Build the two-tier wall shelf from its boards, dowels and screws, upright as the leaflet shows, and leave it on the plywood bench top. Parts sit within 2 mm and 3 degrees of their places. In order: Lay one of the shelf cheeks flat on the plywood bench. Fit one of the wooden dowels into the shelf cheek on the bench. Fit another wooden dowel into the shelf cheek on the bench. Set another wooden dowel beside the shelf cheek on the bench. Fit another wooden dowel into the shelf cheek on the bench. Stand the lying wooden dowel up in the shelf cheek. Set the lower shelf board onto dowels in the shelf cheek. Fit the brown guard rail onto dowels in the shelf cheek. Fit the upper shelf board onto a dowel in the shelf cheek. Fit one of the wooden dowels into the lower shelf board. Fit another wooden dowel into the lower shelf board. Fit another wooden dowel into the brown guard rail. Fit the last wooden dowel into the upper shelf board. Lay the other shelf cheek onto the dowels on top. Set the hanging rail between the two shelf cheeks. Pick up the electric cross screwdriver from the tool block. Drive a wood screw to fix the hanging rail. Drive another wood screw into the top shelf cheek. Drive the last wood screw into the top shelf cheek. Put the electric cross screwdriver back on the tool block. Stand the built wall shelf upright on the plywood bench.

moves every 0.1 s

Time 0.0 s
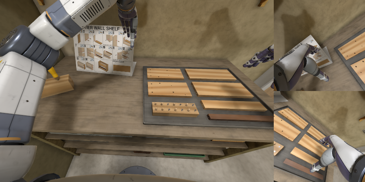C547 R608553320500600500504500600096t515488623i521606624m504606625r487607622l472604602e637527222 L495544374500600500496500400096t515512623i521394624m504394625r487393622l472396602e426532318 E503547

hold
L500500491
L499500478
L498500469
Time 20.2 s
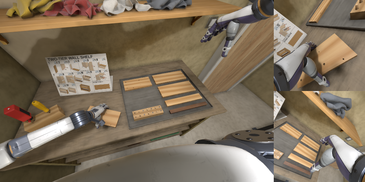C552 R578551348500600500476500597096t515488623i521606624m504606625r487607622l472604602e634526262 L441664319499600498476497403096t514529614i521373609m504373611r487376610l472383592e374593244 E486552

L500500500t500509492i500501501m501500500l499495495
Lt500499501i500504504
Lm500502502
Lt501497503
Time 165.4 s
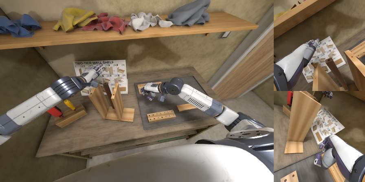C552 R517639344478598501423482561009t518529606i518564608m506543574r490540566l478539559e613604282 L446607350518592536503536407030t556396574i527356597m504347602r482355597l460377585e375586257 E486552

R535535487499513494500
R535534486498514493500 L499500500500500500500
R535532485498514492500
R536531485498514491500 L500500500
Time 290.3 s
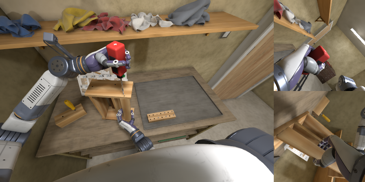C552 R484645320500500600400500500045t515515624i521575626m504575625r488575622l472573609e559627210 L491547317586495450451512414009t521469622i520441623m507450622r485450615l471438610e387594269 E486552

Rt508561470i499467488m501482494r500491498
Rt507559470m501482494
Rt508559469i499465487m501480493l500497500
hold
R500500500500499500500
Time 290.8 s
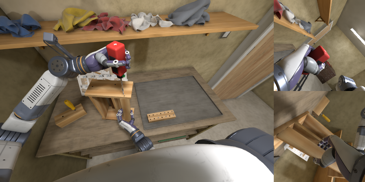C552 R484645320500500600400500500043t515517624i523574626m504575625r487575622l472570609e559627210 L491547317586495450451512414009t521469622i520441623m507450622r485450615l471438610e387594269 E486552

R500500500499497500500
R501500500499497500500
R501500500499497500500
hold
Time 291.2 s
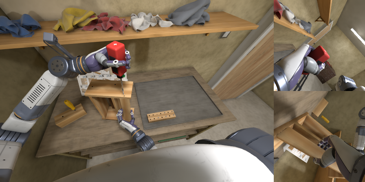C552 R484645320496502600400500496043t516517624i523575626m504575625r487575622l472570609e563627212 L491547317586495450451512414009t521469622i520441623m507450622r485450615l471438610e387594269 E486552

hold
hold
R500500498 L500501500
L501503500
L501505500
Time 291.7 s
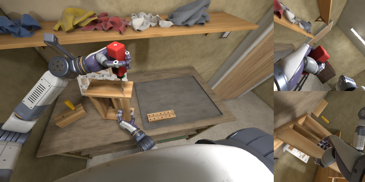C552 R484645319496502600400501496043t516517624i523574626m504575625r487575621l472570609e564627212 L492548317586495450451512414009t521469622i520441623m507450622r485450615l471438610e387594269 E486552

L500506500
L500505500
L500504499
L500504499
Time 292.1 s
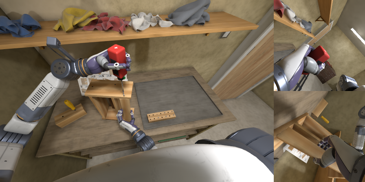C552 R484645319496502600400501496043t516517624i523574626m504575625r487575621l472570609e564627212 L492550317586495450451512414009t521469622i520441623m507450622r485450615l471438610e388596268 E486552

L500504500
hold
hold
hold
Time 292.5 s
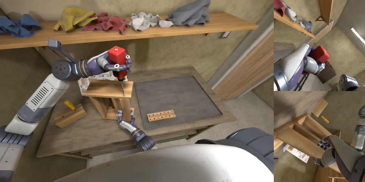C552 R484645319496502600400501496043t516517624i523574626m504575625r487575621l472570609e564627212 L492551317586495450451512414009t521469622i520441623m507450622r485450615l471438610e388596267 E486552

L500503499
L500506499
R500500500
Rr501491498 L500501500
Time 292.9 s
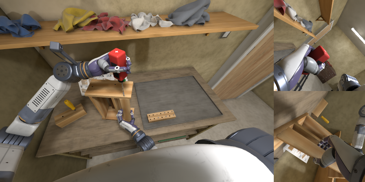C552 R484645319496502600400501496043t516517624i523574626m504575625r487575621l472570609e564627212 L492553317586495450451512414009t521469622i520441623m507450622r485450615l471438610e388598266 E486552

L500500500
hold
hold
hold
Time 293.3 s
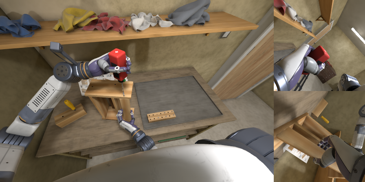C552 R484645320496502600400500496043t516517624i523574626m505575625r488575621l472570609e564627212 L492553317586495450451512414009t521469622i520441623m507450622r485450615l471438610e388598266 E486552

R500501501
hold
hold
hold
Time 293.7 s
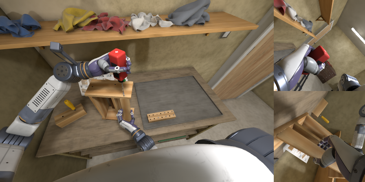C552 R484645320496501600400500496043t516517624i523574626m505575625r488575621l472570609e564628213 L492553317586495450451512414009t521469622i520441623m507450622r485450615l471438610e388598266 E486552

hold
L500502500
L500504500
L500505500
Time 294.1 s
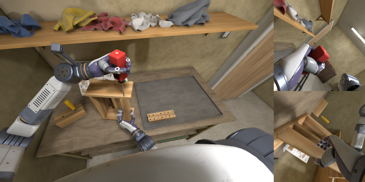C552 R484645320496502600400500496043t516517624i523574626m505575625r488575621l472570609e564628213 L492554317586495450451512414009t521469622i520441623m507450622r485450615l471438610e388598266 E486552

L500505500
L500506500
L500508500
L500510501
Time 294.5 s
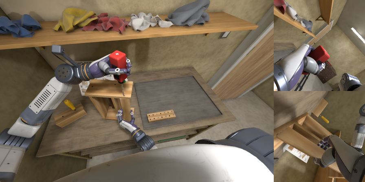C552 R483645320496501600400500496043t516517624i523575626m505575625r488575621l472570609e563628213 L492555317586496450451513414009t522469622i521441623m507450622r486451615l471438610e388599266 E486552

L500510502
L499510503
L499511503
hold
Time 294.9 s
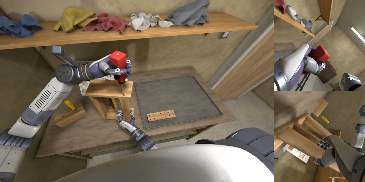C552 R483645320496501600400500496043t516517624i523575626m505575625r488575621l472570609e563628214 L492556317587496450451514414009t522469622i521441623m507450622r486451615l471439610e389599266 E486552

hold
L499511503
hold
L498511503
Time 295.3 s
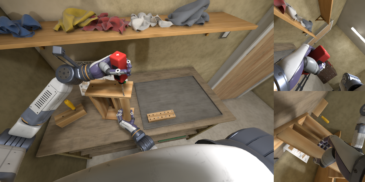C552 R483645320496501600400500496043t516517624i523575626m505575625r488576621l472570609e563628213 L492556317587496450451514414009t522469622i521441623m507450622r486451615l471439610e389600266 E486552

Ri497464486r501491498 L498511503
hold
Ri500465487 L499511503
R500499501i506467489 L499511503
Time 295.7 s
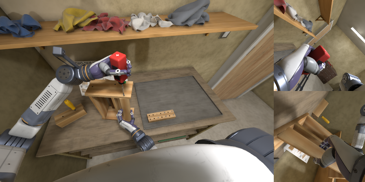C552 R483645320496502600400501496043t515517624i516575625m504575625r489576621l472570609e563628213 L492556317587496450451514414009t522469622i521441623m507450622r486451615l471439610e389600266 E486552

hold
Ri503465488m501479493 L499511503
L498511503
hold
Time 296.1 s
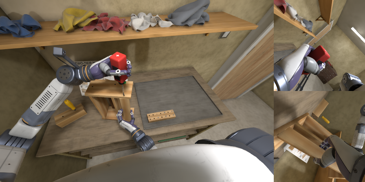C552 R483645320496502600400502496043t515517624i514575625m503575625r489576621l472570609e563627213 L492557317587496450451514414009t522469622i521441623m507450622r486451615l471438610e389600266 E486552

L498511502
L499511502
L499511503
L499511503
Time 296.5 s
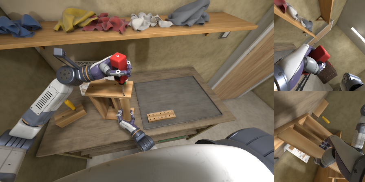C552 R483645320496502600400502496043t515517624i515575625m504575625r489576621l472570609e563627213 L492557317587496450451514414009t522469622i521441623m507450622r486451615l471439610e389600265 E486552

Rt506558469
L499511502
hold
L499511502
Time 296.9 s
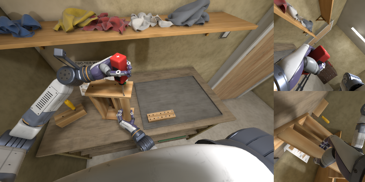C552 R483645320497502600400501497043t515517624i515575625m504576626r489576621l472570609e562627213 L492557317587496451451514414009t522469622i521441623m507450622r486451615l471439610e389600265 E486552

L498511503
L498511503
hold
Ri505464487r499491498 L499511502
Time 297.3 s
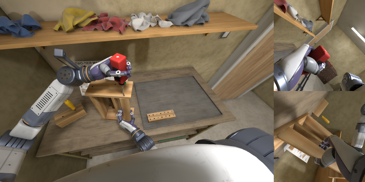C552 R483645320497502600400501497043t515518624i515575625m504576626r489576621l472570609e562627213 L492558317587496451452514414009t522469622i521441623m507450622r486451615l471439610e389601265 E486552

L499512502
hold
hold
hold
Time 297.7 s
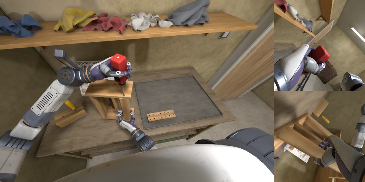C552 R483645320497502600400501497043t515518624i515575625m504576626r488576622l472570609e562627213 L492558317587496451452514414009t522469622i521441623m508450622r486451615l471439610e389601265 E486552

hold
Rt505558469
hold
hold
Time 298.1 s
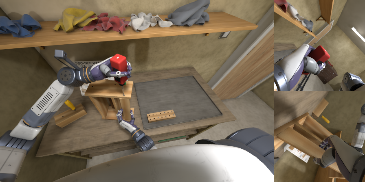C552 R483645320497502600400501497043t515518624i515575625m504576626r487576622l472570609e562627212 L492558317587496451452514414009t522469622i521441623m508450622r486451615l471439610e389601265 E486552

hold
hold
Rt505558469i505463486m500478492
hold
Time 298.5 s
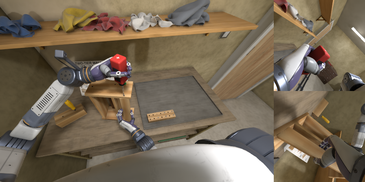C552 R483645320497502600400501497043t515518624i516575625m503576626r487576622l472570609e562627212 L492558317587496451452514414009t522469622i521441623m508450622r486451615l471439610e389601264 E486552

hold
hold
hold
hold
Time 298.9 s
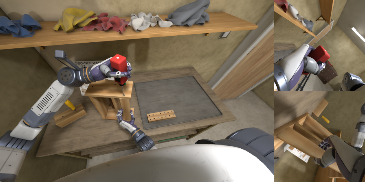C552 R483645320497502600400501497043t514518624i517575625m503576626r487576622l472570609e562627212 L492559317587496451452514414009t522469622i521441623m508450622r486451615l471439610e389601264 E486552

hold
hold
Rt504558469
hold
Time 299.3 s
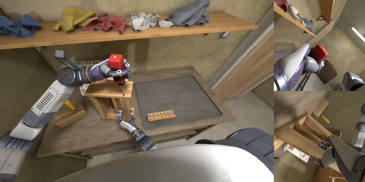C552 R484645320497502600400501497043t514518624i517575625m503576626r487576622l472570609e562627212 L492559317587496451452514414000t523460619i521446620m506457618r488456612l471438610e389601264 E486552

Lt497462475l506505499
hold
Lr501503498
Lm500502499
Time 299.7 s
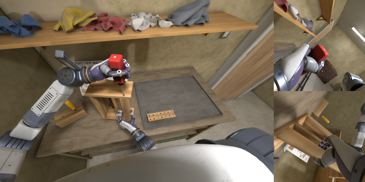C552 R484645320497502600400501497043t514518624i517575625m503576626r487576622l472570609e562627212 L492559317587496451452514413000t523460619i521447620m506457618r488457612l471439610e389601264 E486552

Lr501503499
Lr501502499
hold
hold
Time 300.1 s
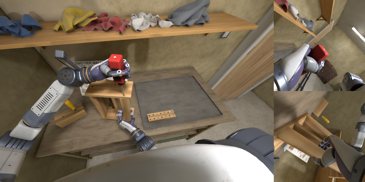C552 R484645320497502600400501497043t514518624i517575625m503576626r487576622l472570609e562627212 L492559317587496451452513413000t523460619i521447620m506457618r488456612l472438610e389601264 E486552

hold
hold
hold
hold
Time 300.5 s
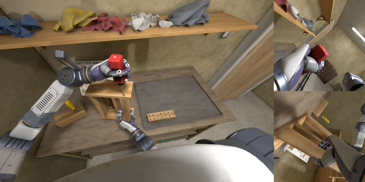C552 R484645320497502600400501497043t514518624i517575625m503576626r487576622l472570609e562627212 L492559317587496451452513413000t523460619i521447620m506457618r488456612l472438610e389601264 E486552

Rt503558470i503463487r499491499
hold
hold
R499498501501499501500i506462486r501490498
